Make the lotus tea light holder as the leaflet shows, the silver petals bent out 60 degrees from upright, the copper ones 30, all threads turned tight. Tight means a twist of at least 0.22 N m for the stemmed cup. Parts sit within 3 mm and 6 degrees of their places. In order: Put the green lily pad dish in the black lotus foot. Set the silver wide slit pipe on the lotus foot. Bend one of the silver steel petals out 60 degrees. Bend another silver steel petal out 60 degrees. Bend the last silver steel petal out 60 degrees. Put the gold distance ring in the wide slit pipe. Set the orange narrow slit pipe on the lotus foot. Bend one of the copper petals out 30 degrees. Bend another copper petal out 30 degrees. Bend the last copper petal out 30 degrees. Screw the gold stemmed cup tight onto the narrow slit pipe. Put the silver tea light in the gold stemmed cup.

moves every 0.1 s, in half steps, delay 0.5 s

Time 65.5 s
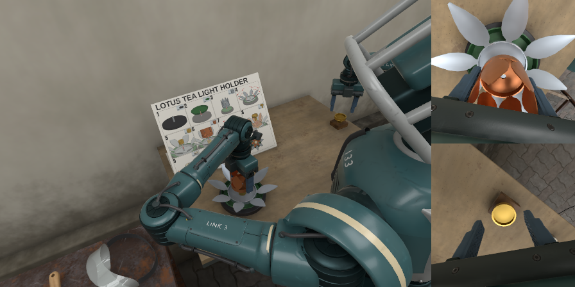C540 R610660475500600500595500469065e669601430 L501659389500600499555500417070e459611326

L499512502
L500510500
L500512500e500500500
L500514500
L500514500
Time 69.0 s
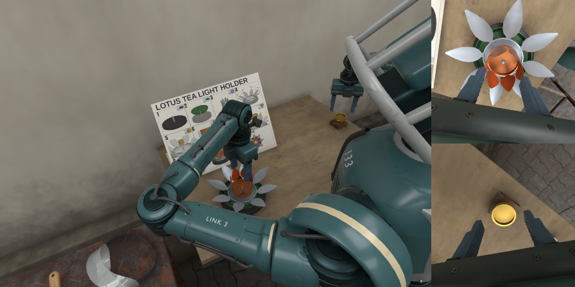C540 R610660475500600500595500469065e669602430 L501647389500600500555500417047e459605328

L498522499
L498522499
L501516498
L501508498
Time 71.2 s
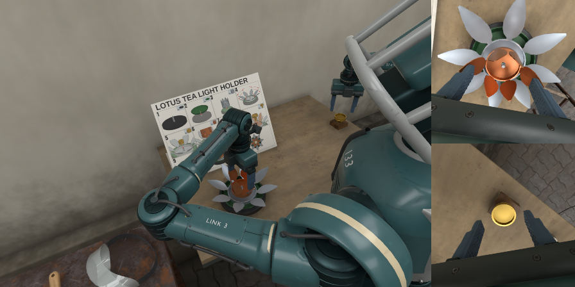C540 R610660475500600500595500469065e669601430 L501652389500600500555500417090e459607327

hold
hold
hold
hold
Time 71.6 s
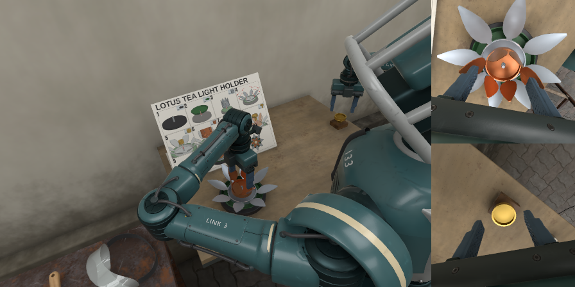C540 R610660475500600500595500469065e669601430 L501653389500600500555500417069e459607327

hold
L500500500500484500500
L500498500502452501500
L500496500502422501500
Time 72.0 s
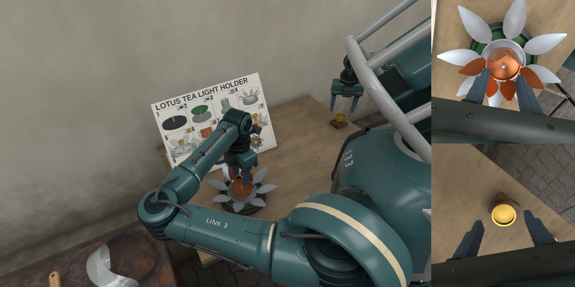C540 R610660475500600500595500469065e669601430 L501653389500600500555500417040e459607327

L500494500502404501500
L500496500500396500500e501494503
L500496500500398500500
L500496500502420501500
L500498500500460500500
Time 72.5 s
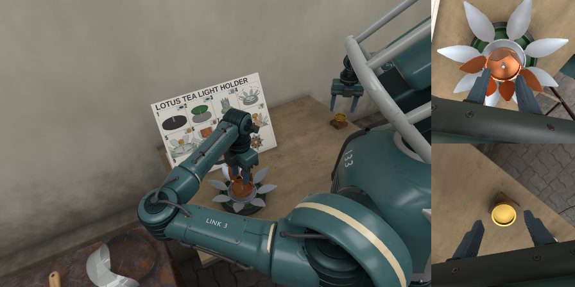C540 R610660475500600500595500469065e669601430 L501652389500600500573500431040e459608327

L500500500
hold
hold
L500500500500500500540
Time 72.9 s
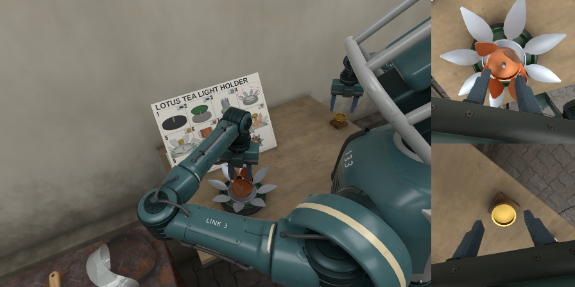C540 R610660475500600500595500469065e669602430 L501651389500600500600500496040e459607327

L501500498500500500540
L501502498500500500540
L500502500500500500540
L500504500500500500536
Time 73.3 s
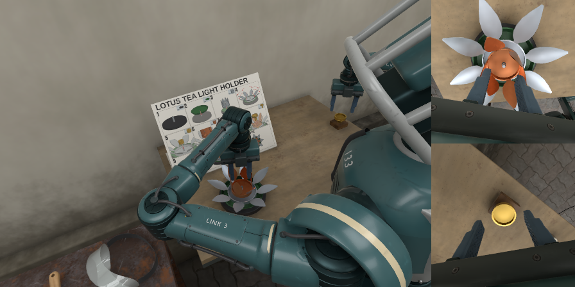C540 R610660475500600500595500469065e669602430 L501651389500600500600500506040e459607327

L500504500
L500504500
L500504500
hold
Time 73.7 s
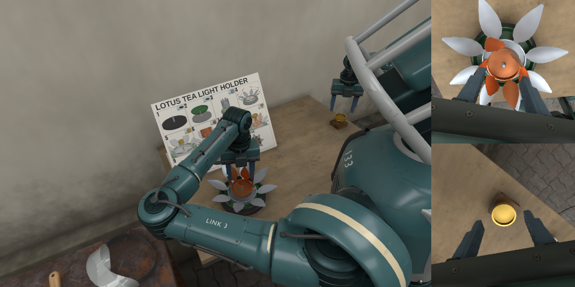C540 R610660475500600500595500469065e669602430 L501652389500600500600500506065e459607327

L500502500
hold
hold
L500502500500500500490
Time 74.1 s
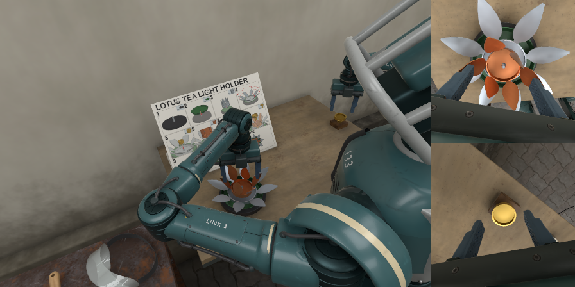C540 R610660475500600500595500469065e669602430 L501653389500600500600500506091e459608327

L500502500500500500490
L500502500500500500490
L500500500500500500460
L500500500500500500460
L500500500500500500467
hold
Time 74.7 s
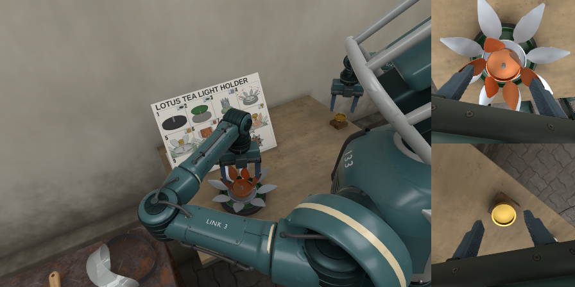C540 R610660475500600500595500469065e669602430 L501653389500600500600500506082e459608327

hold
hold
hold
L500498500500484500500
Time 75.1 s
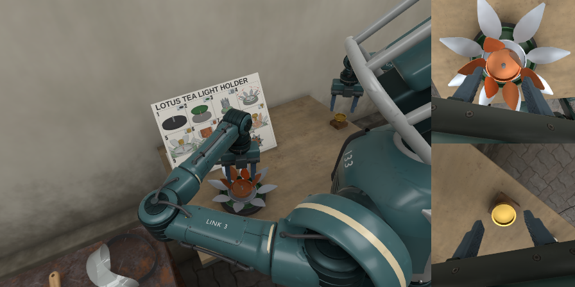C540 R610660475500600500595500469065e669602430 L501653389500600500600500506054e459608327

L500496500502452501500
L500496500501422503500
L500496500501402503500e501496503
L499496502502394501500
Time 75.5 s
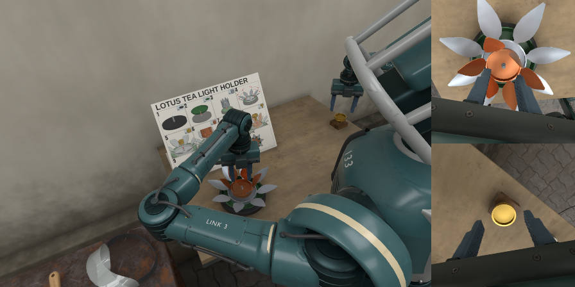C540 R610660475500600500595500469065e669602430 L501653389500600500600500506039e459608327

L500494500502394501500
L500496500500422500500
L502498501500462500500
hold
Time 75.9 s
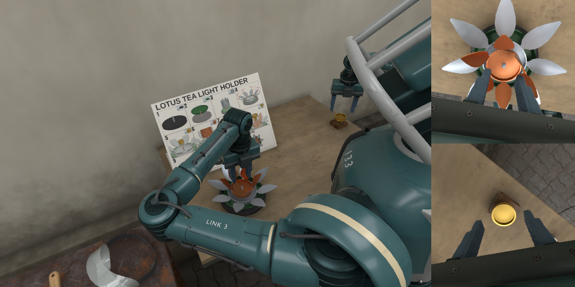C540 R610660475500600500595500469065e669602430 L501652389499600500585501553039e459608327

hold
L500500500500500500500
hold
hold
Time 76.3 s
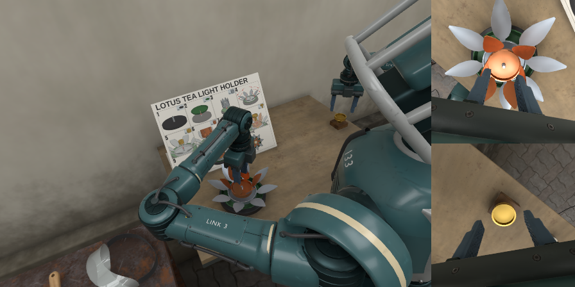C540 R610660475500600500595500469065e669601430 L501651389500600499544501590039e460608327

L500500500500500500540
L500500500500500500540
L500500500500500500540
L500502500500500500540
L500504500500500500540
L500506500
L500506500
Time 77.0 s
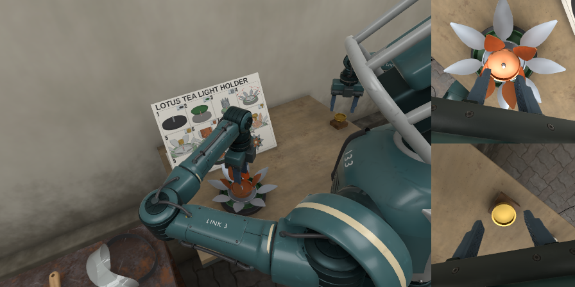C540 R610660475500600500595500469065e669601430 L501651389499600499543501590043e460608327

L501506498
hold
hold
L500502500
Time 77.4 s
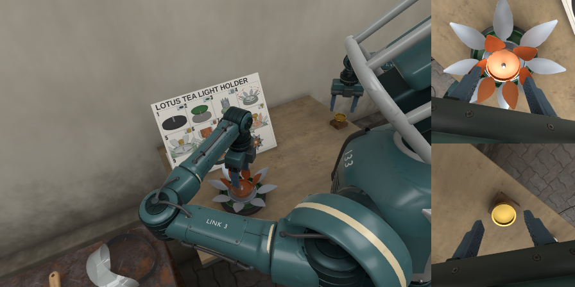C540 R610660475500600500595500469065e669601430 L501652389499600499543501590078e460609327

hold
R500502500 L500502500500500500490
R499516497 L500502500500500500490
R498530495
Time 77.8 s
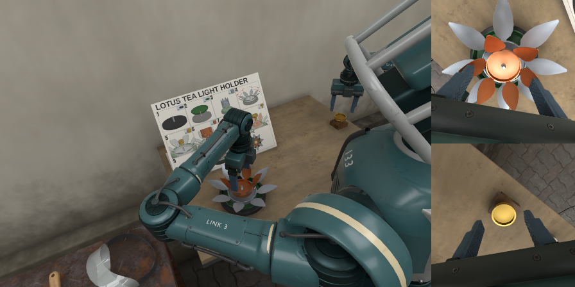C540 R610660475500600500595500469065e669601430 L501653389499600500543500590091e460609327

R498538495 L500500500500500500503
R500538496
R501528498
R500518500
hold
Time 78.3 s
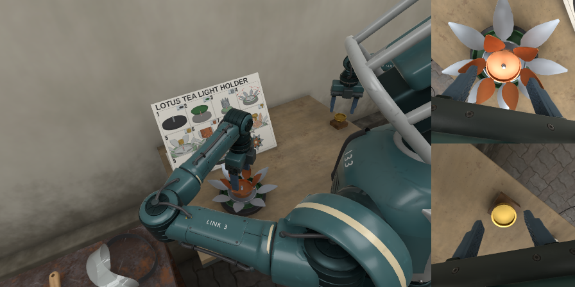C540 R610663475500600500595500469065e669602430 L501653389499600500543500590081e460609327

R500504500
hold
hold
R500500500501500498460
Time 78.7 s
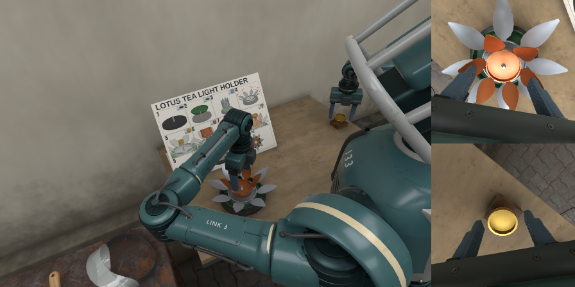C540 R610669474500600500595500469065e669602430 L501653389499600500543500590084e460609327

R500500500500500500460
R500500500500500500460
R500500500500500500460
R500500500500500500460
R500500500500500500490
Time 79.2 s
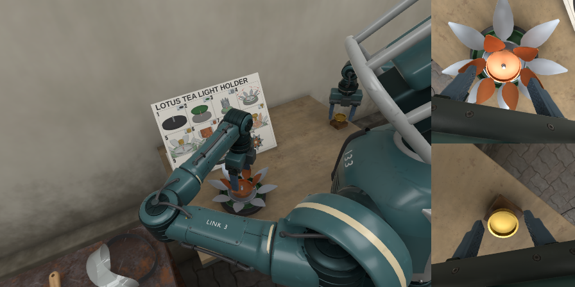C540 R610669474500600500595500469061e669602430 L501653389499600500543500590084e459609327

R500496500500500500490 L500498500
R500482500500500500490 L497482496
R497464496500498500500 L492464489
R481456485500490500500 L475452466e485470465
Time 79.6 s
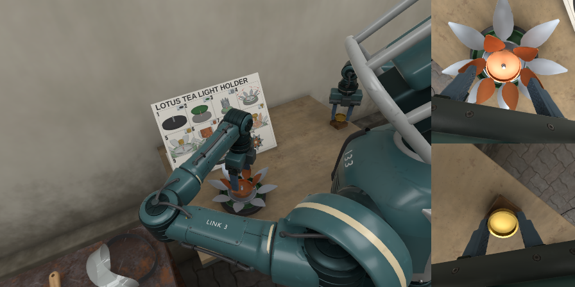C540 R610669474500600500595500469045e669602430 L501653389499600500543500590084e459609327

R461456471500478500500 L457450439
R434456449500464500500e492496507 L440448416e473460402
R416456433500454500500e467484528 L431450403498500499500e479458381
R402458424500450500500e451478537 L428456396e486470373
R400462420500448500500e439476543 L427460394
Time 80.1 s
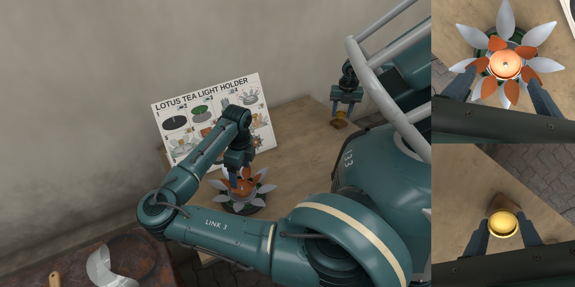C540 R608663473500600500596500472045e669602430 L499647386499600500543500590084e458606324

R401466418498448499500e429476544 L426468391498500499500
R400468420500448500500e416472544 L426472391
R398470419500448500500e406468541 L426480396
R398470419499448502500e394468534 L431486403498500499500
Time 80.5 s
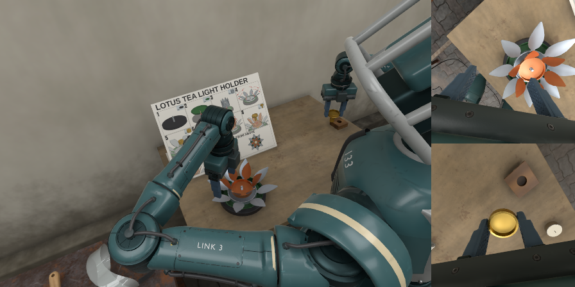C540 R592654460500600501600500502045e662599436 L485636367499600500543500590084e453598301

R396472418499448502500e388470529 L449498426
R396474418499448502500e379472520 L467508451
R398478419500448500500e377470510 L484508478
R396478418500448500500
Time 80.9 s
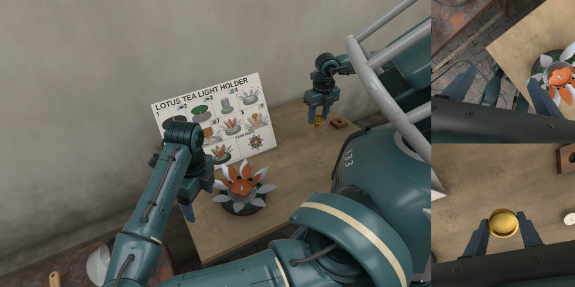C540 R571648444500600501592499540045e645593445 L470630344499600500544500590084e457598274

R396480418499448502500
R397484416497448501500 L500500500
R398488419499448502500
R396490418500448500500e378492456
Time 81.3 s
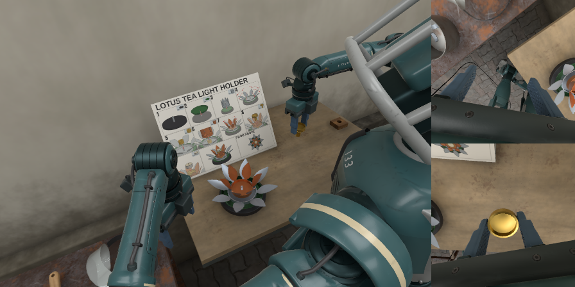C540 R549642427500600500570500571045e620587449 L462631333500600500544500590084e462599262

R396494418499448502500e386494447
R400500420501450503500e392500439
R414512432501456503500e409510441
R432526448501464503500e430514449
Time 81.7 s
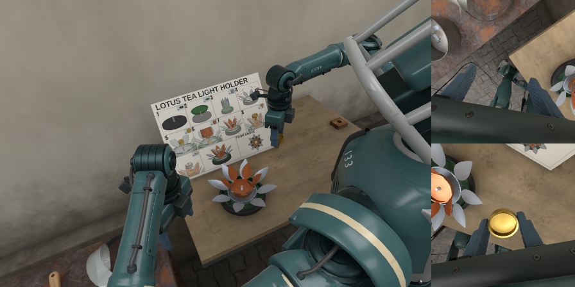C540 R527639409500600500538500592045e593584445 L462631333500600499543501590084e462599262

R459546471499476502500e457524470 L500500500
R481560488500488500500e481536492
R496560500500496500500e493532501
R499550502e498526504
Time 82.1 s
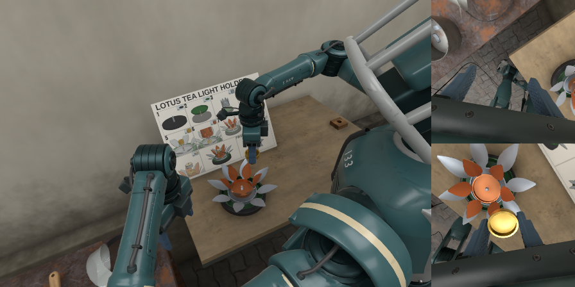C540 R507639393500600500503500600045e570584433 L462631333500600499543501590084e462599262

R499530502e499516502
R499512502
hold
hold
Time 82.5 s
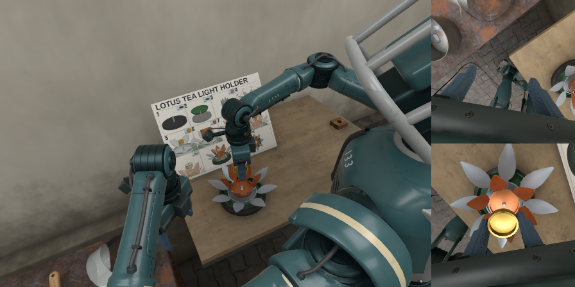C540 R501650389500600500491500600045e563590429 L462631333500600500543501590084e462599262

hold
hold
R502508501
R504514502
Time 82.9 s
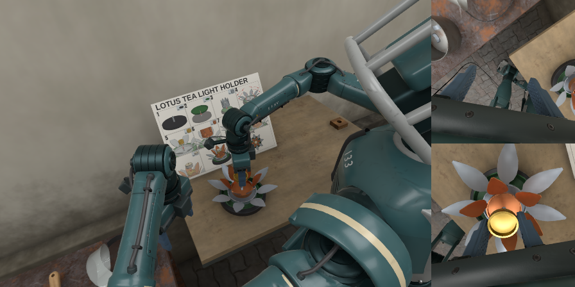C540 R501654389500600500491500600045e563592429 L462631333500600500543501590084e462599262

R502514501
R499510502
R500508500
R500508500
R500510500
R500510500
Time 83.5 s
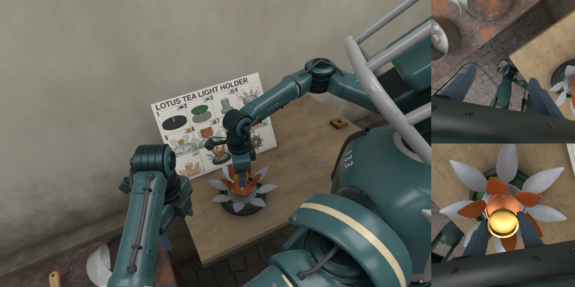C540 R501656389500600500491500600045e563593429 L462631333500600500543501590084e462599262

R500506500
hold
hold
hold
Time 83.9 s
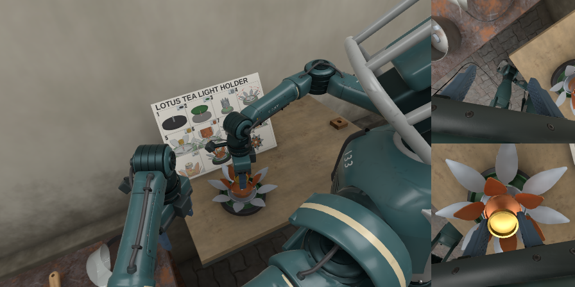C540 R501658389500600500492500600045e563595429 L462631333500600500543501590084e462599262

R500502500500534500500
R500502500500570500500
R500502500500598500500
R500502500500612500500
R502502501500616500500
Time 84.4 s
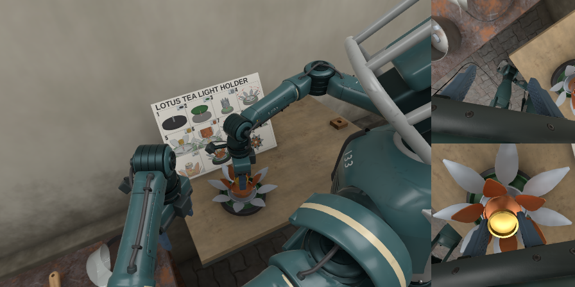C540 R501659389500600500492500600045e563595429 L462631333500600500543501590084e462599262

R502502501500618500500
R502502501500618500500e499486497
R502502501498618499500
R502502501498618499500
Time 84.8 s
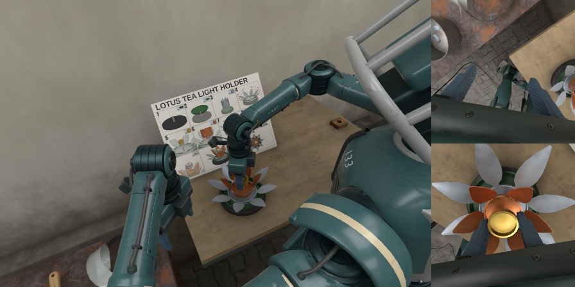C540 R501659389500600500543500590045e563594429 L462631333500600500543501590084e462599262

R502502501498618499500
R502502501500620500500
R502502501498618499500
R502502501498618499500
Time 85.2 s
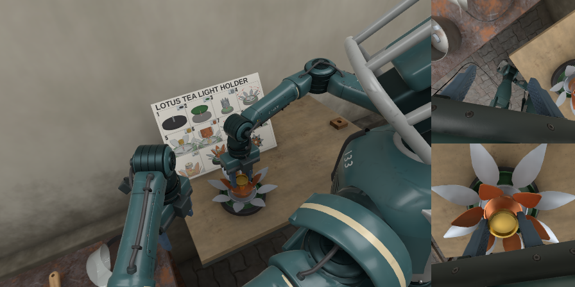C540 R501659389500600500596500526045e563592429 L462631333500600500543500590084e462599262

R502502501499618497500e500484496
R502502501499618497500
R502502501498618499500
R502502501498618499500
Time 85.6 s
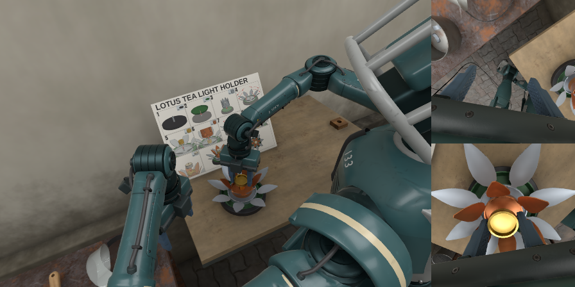C540 R501659389499600500583501444045e563590428 L462631333500600500543500590084e462599262

R503502499498618499500
R503502499498618499500e499482493
R503502499497618501500
R503502499497620501500
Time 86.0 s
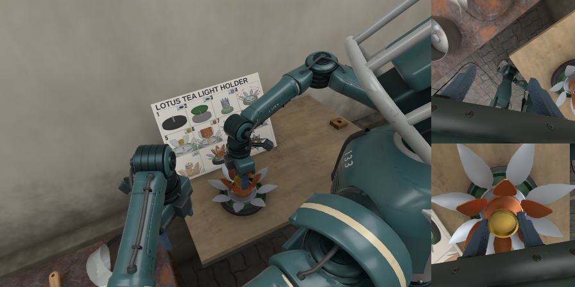C540 R501659389499600501512501401045e563587427 L462631333500600500543500590084e462599262

R501502498497620501500
R501502498497618501500
R501502498497618501500
R500502500499614502500
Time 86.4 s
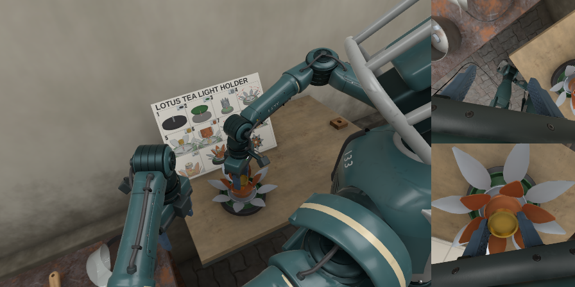C540 R501659389500600501433501425045e562583426 L462631333500600500543501590084e462599262

R500502500499602502500
R500502500499564502500
hold
hold
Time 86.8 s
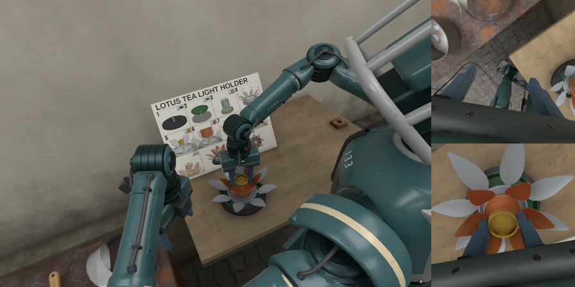C540 R501659389501600501400501502045e562579424 L462631333500600500543501590084e462599262

hold
R500502500500490500510
R500502500500472500508
R500500500501434503500
